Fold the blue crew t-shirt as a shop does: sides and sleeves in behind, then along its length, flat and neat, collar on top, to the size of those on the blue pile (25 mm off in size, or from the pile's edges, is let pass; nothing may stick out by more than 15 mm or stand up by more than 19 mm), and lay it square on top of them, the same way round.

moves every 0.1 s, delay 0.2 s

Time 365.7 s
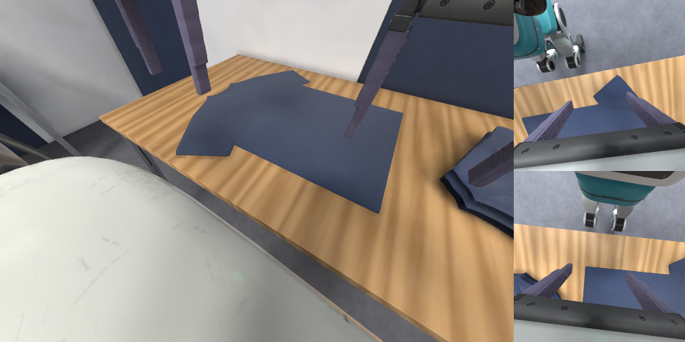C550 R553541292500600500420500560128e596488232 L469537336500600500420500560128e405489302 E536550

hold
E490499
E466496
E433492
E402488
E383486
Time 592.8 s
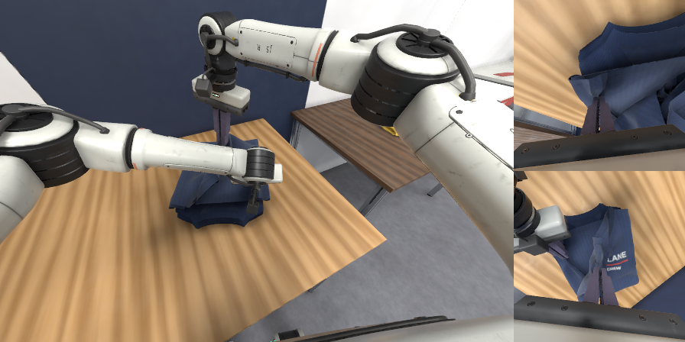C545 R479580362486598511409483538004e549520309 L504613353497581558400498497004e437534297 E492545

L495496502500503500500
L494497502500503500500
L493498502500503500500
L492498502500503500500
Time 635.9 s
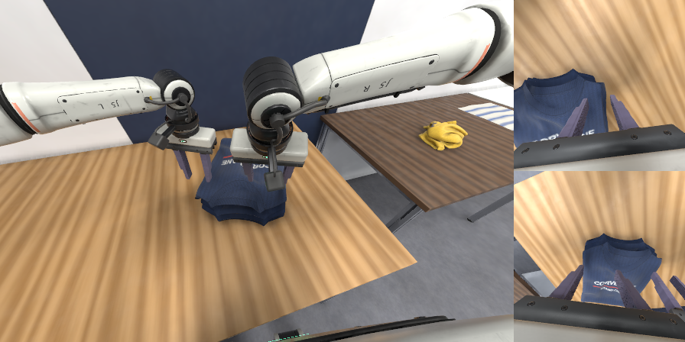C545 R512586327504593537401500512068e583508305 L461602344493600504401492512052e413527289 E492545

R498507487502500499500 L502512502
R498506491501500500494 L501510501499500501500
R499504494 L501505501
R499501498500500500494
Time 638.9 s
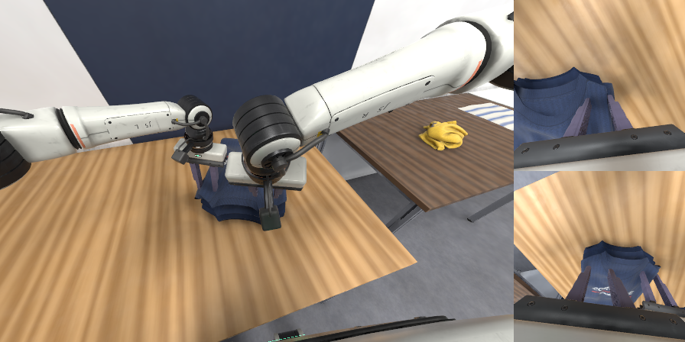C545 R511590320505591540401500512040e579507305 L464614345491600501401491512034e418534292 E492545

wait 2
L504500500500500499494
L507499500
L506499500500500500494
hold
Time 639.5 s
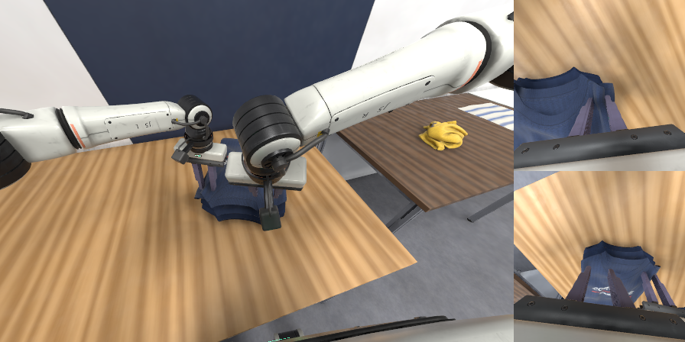C545 R511590320505591540401500512040e579507305 L465614345492600501401492512028e419534292 E492545

L500500500500500500494
hold
hold
hold
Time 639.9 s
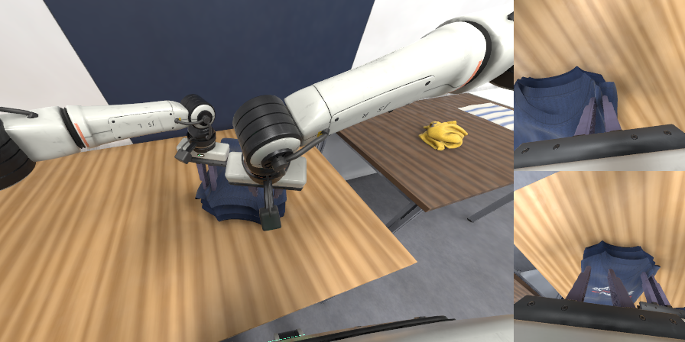C545 R511590320505591540401500512040e579507305 L467614345491600501401491512016e419534293 E492545

hold
L503500499500500500494
L506499499
L505499499500500500497
hold
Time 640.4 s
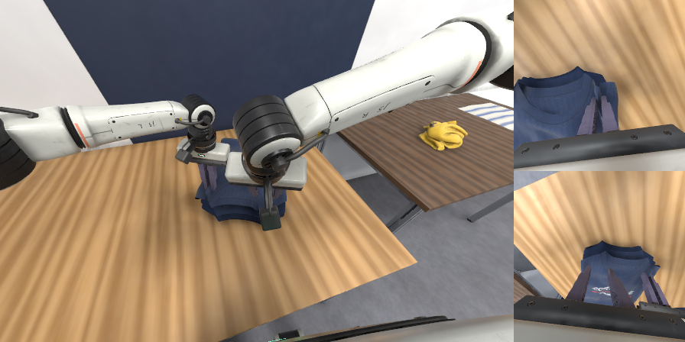C545 R511590320505591540401500512040e579507305 L468614345492600501401491512010e420534293 E492545

L500500500500500500497
hold
hold
hold
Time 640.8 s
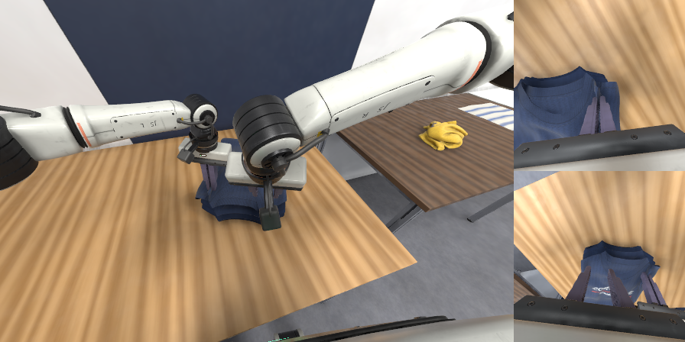C545 R511590320505591540401500512040e579507305 L468613345491600501401491512005e420534293 E492545

hold
L501497500500500499504
L502493501500499497500
L502489502500499497500
L503488503500498496500
L505487503499498496500e500492499
L506486504499498496500e501492499
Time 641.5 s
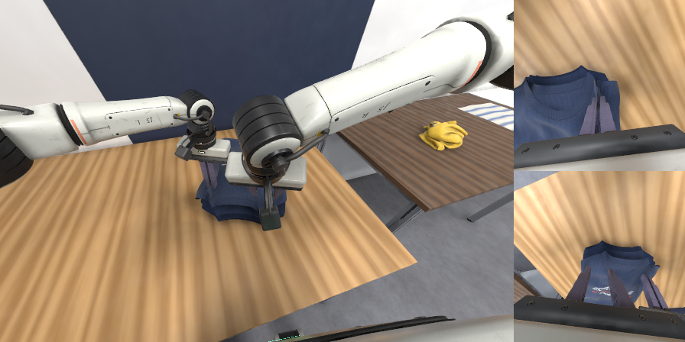C545 R511590320505591540401500512040e579507305 L469610345495600501401495511005e419532292 E492545

L507484505501496496500
L509484506502495497500
L510484508501494497500
L512484509501494497500
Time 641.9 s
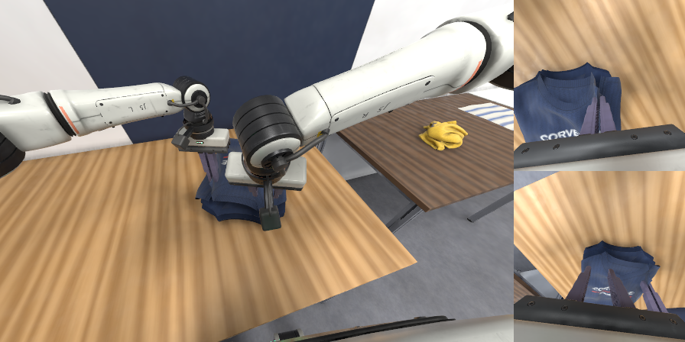C545 R511590320505591540401500512040e579507305 L472603347501600501400501506005e420529292 E492545

L513484509502494497500
L514484509502493498500
L514484510502493497500
L514485510501493497500
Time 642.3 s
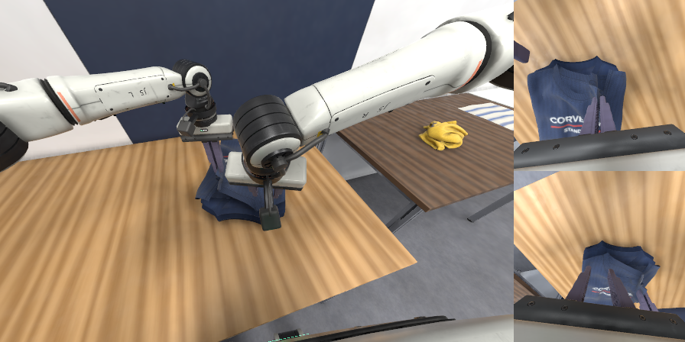C545 R511589320505591540401500512040e579507305 L477596351505600503400506497005e424527293 E492545

L513486510501493497500
L514487510501493497500
L514487510502493497500
L513488509502494498500
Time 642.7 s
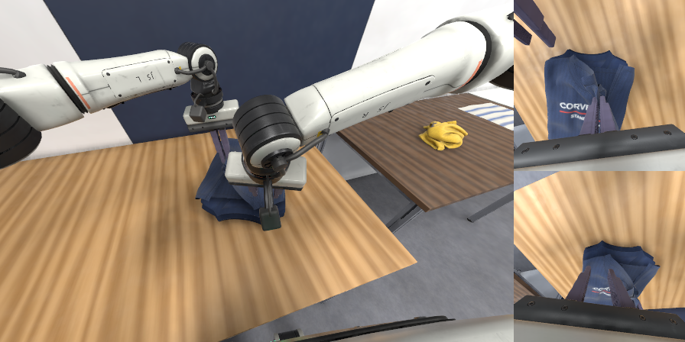C545 R511589320505591540401500512040e579507305 L483590355509599506401510486005e429525294 E492545

L512490509501494498500
L511491508501494498500
L510492508501495498500
L509492507501496498500
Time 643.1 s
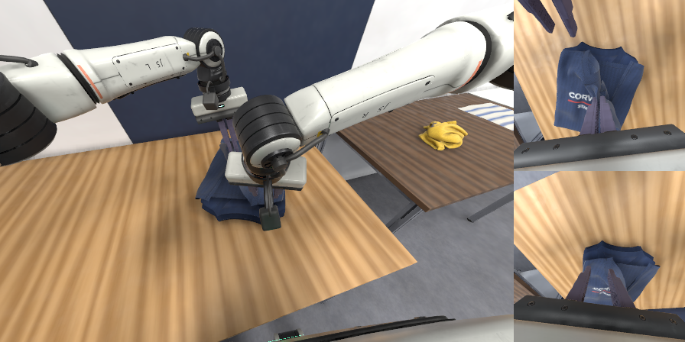C545 R511589320505591540401500512040e579507305 L489585359512599508404514477005e435523295 E492545

L509494506501496498500
L507495505501497498500
hold
L501499501500499500500
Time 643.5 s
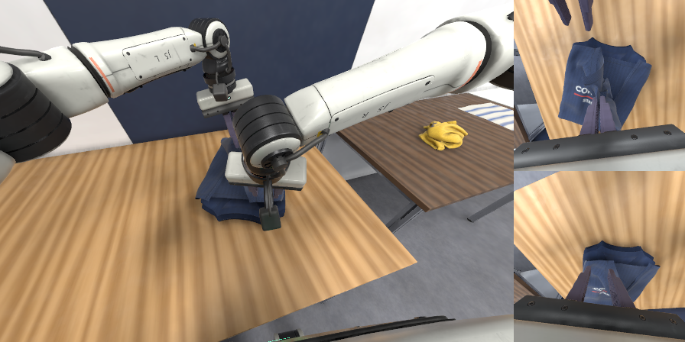C545 R511589320505591540401500512040e579507305 L493582362514598510406517471005e439523295 E492545

hold
hold
hold
hold
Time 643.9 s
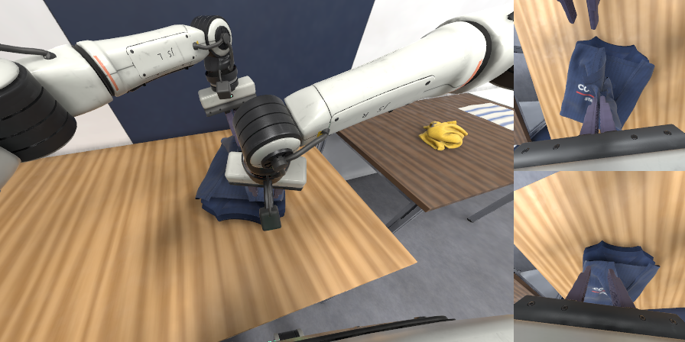C545 R511589320505591540401500512040e579507305 L494581363514598510406517470005e440522295 E492545

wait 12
R494500499501499500494
R488500498
R484501498501499500500
R481501498502499500500
R479502498502498500500
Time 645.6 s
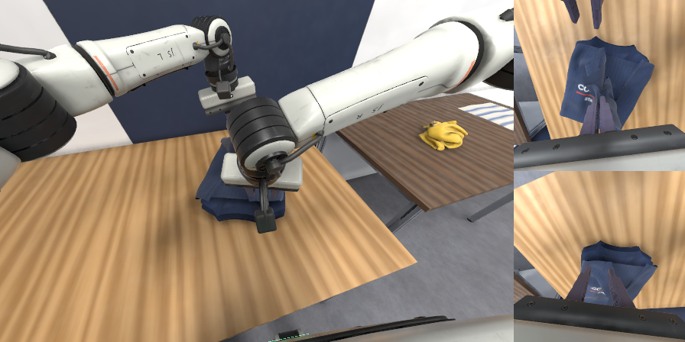C545 R508590320505591541401500511040e574507306 L494581363514598510406517470005e440522295 E492545

R477502499502498500494
R475503500502497500500
R473504501502497500494
R473505503503497501500
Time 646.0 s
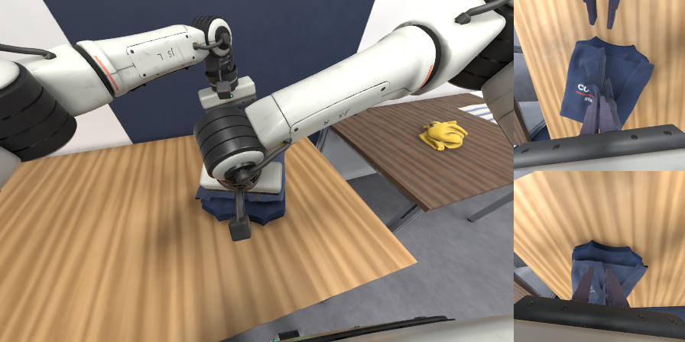C545 R498590319504590544400500509028e563508307 L494581362514598510406517470005e440522295 E492545

R473505504503497501494e475502498
R473506505503497500500
R473507508503497500496
R472510510503497500500
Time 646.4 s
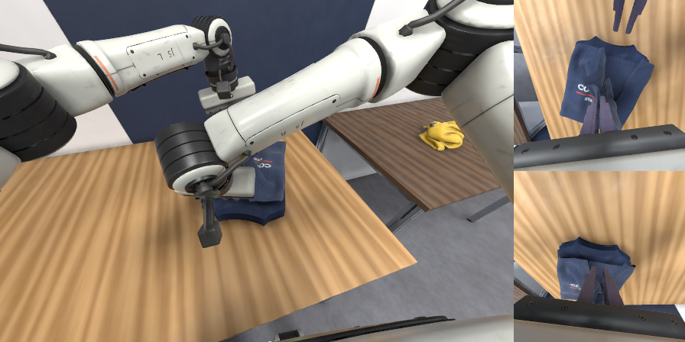C545 R486593321502588548400500504016e552510306 L494581363514598510406517470005e440522295 E492545

R471511513504496501500
R472512516504496501500
R475513519504496501500
R481513520503497500500 L500500500
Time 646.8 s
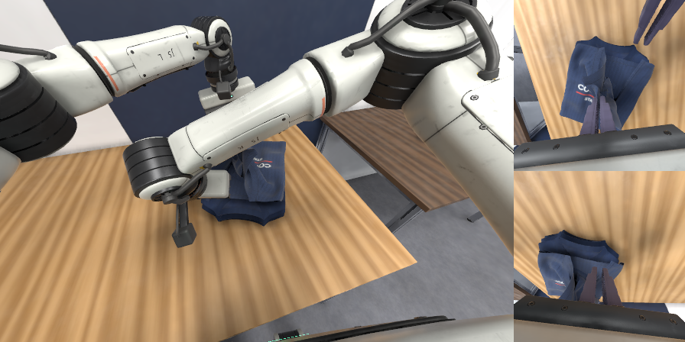C545 R473597326500585552400500499012e541515305 L494581363514598510406517470005e440523295 E492545

R488512522503497500500
R492511522503498501500
R495510522
R497509521501500500500
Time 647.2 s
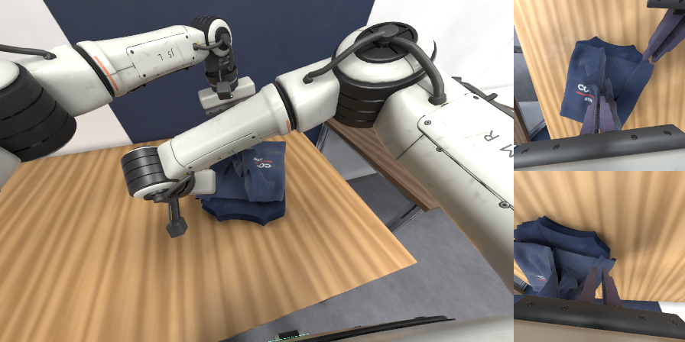C545 R466603335498583556400501495012e537520305 L494581362514598511406517470005e440523295 E492545

R498508521501500500500
R500507519
R502506518502500501500
R502506516
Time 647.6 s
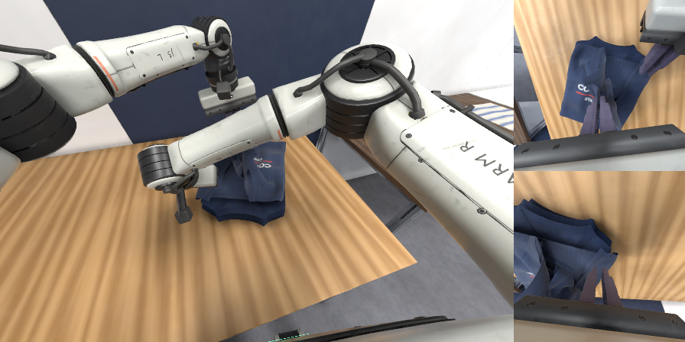C545 R465607345497582557400500495012e536524306 L494581362514598511406517470005e439523295 E492545

R502505513
R502502508
hold
hold
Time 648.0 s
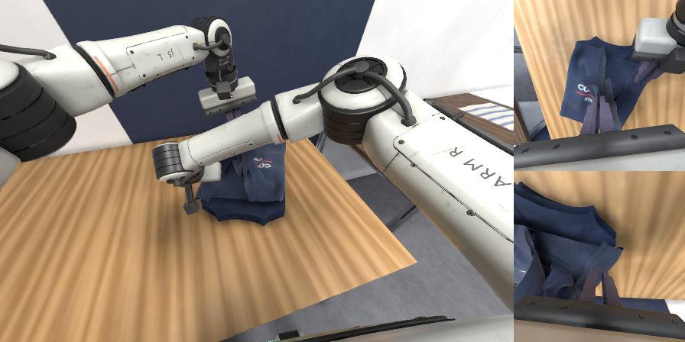C545 R466609351497581558400500495012e537526307 L494581362514598511406517470005e439523295 E492545

hold
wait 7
R500502500
R500504500
R499505499
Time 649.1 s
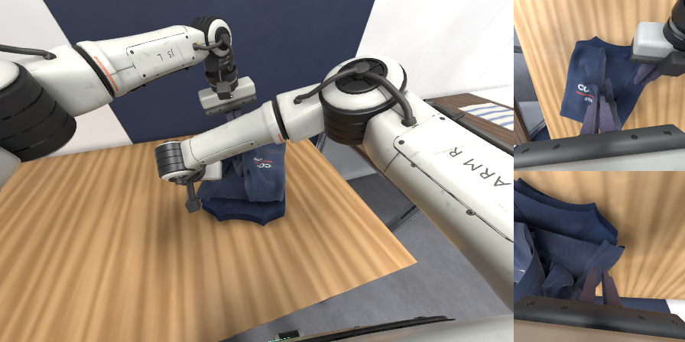C545 R466609352497581559400500495012e537526307 L494581362514598510406517470005e439523295 E492545

R499506499
R500507499
R500507499
R500506499
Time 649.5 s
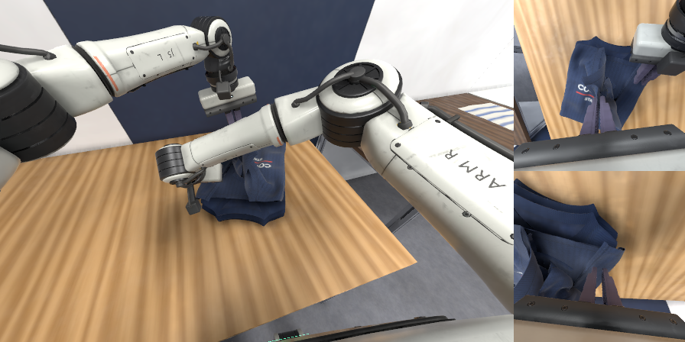C545 R466612351497581559400500495012e536527307 L494581362514598510406517470005e439523295 E492545

R500504500
R501502500
R503501500
R505500500
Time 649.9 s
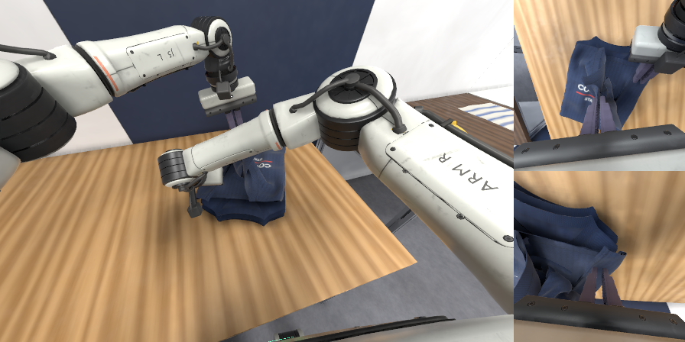C545 R466614351497581559400500495012e536528307 L494581362514598510406517470005e439523295 E492545

R506500500
R506500501
R505500501
R505500500
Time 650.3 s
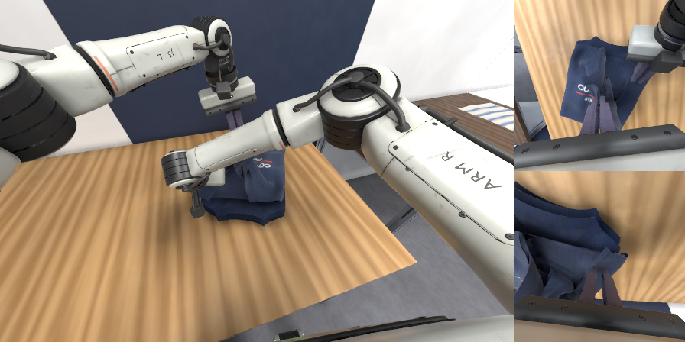C545 R468614351497581559400500495012e538528308 L494581362514598510406517470005e439523295 E492545

R504500500
hold
R501500500500500499500
hold
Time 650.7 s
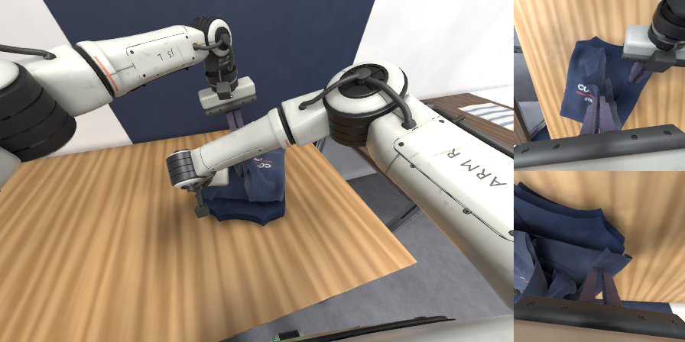C545 R469614351497581559400500495012e540527308 L494581362514598510406517470005e439523295 E492545

hold
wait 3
R501501500
R503501501
R504501501
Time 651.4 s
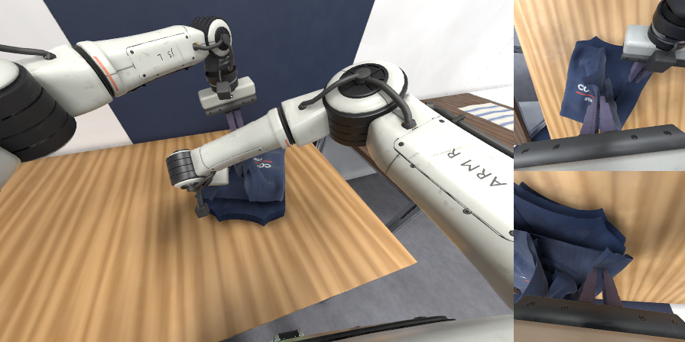C545 R470614351497581559400500495012e539527308 L494581362514598510406517470005e439523295 E492545

R505500501
R505500501
R506500501
R506500500
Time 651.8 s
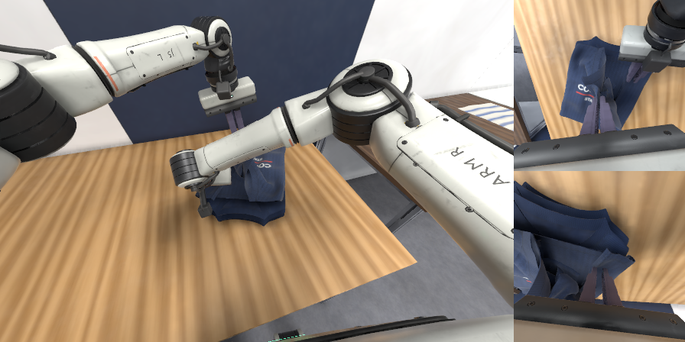C545 R472614352497581559400500495012e541527309 L494581362514598510406517470005e439523295 E492545

R506500500
R506500500
R505500500
R504501500
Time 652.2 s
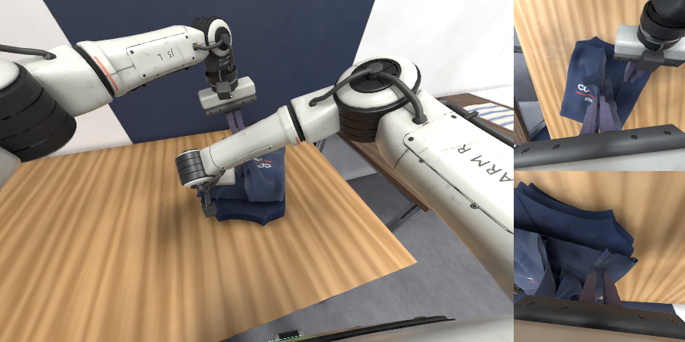C545 R474614352497581559400500495012e544526309 L494581362514598510406517470005e439523295 E492545

R503500500
hold
hold
hold
